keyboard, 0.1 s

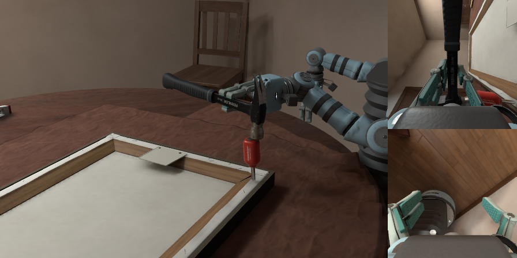R 439 608 1615, 0 100 0, 52 0 86, 120. L 80 328 977, -81 -4 -58, -4 100 -2, 22. Camera 1283, 0 38 93, 100 1 0

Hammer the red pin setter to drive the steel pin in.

L> a1 r53 k7 l6 x21
